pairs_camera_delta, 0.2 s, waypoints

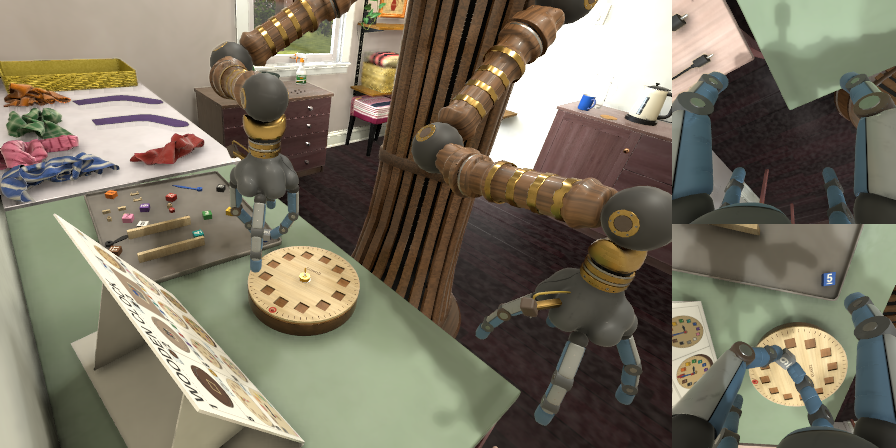R -154 14 816, -11 83 55, 99 8 7, 18, tips 0 -16 179, 115 0 177, 0 21 179, -116 0 176. L 357 228 633, -10 83 54, -86 -34 37, 195, tips 0 110 179, 110 0 179, 0 -110 179, -110 0 179. Base. Camera 603, 10 -83 -54

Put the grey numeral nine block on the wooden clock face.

R: position x=+59 y=+28 z=-19 rotation rx=+1.7 ry=-17.0 rz=-11.4 grip=-14 thumb thumb_x=+0 thumb_y=+8 thumb_z=-4 index index_x=+1 index_y=+0 index_z=+0 middle middle_x=+0 middle_y=-12 middle_z=-6 ring ring_x=+0 ring_y=+0 ring_z=+0 | L: position x=+0 y=+0 z=+0 rotation rx=+0.0 ry=+0.0 rz=+0.1 | base forward=+0 left=+0 turn_left=+0.0
